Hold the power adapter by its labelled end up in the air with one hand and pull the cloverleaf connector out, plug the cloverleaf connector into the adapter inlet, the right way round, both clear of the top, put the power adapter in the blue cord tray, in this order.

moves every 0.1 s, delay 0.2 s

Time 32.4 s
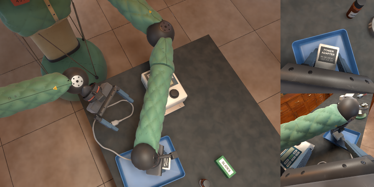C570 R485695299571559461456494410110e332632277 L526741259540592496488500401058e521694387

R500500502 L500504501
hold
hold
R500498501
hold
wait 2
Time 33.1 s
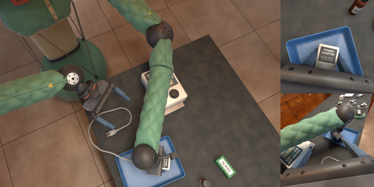C570 R484695300571559461456494410110e331631277 L526744258539592495488500401058e521695387

R501498502
hold
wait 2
L500499501500500499520
hold
hold
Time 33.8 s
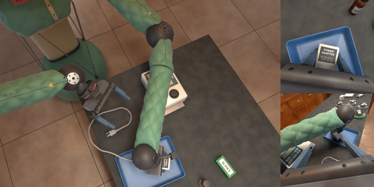C570 R484695300571559461456494410110e331631277 L526744258539592495488500401063e521695387

hold
L499492502
L498481502
L496468503
L495459506
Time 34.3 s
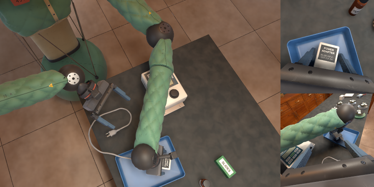C570 R484695300571559461456494410110e331631277 L526741259540591495488500401078e521694387

L493454510500500500532
L492454515
L491456519
L491457521
L491460521
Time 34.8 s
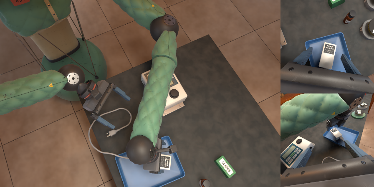C570 R484695300571559461456494410110e331631277 L522720264540591495488500401110e526685390

L491466517e505485504
L495478512e503486502
hold
L499497502
hold
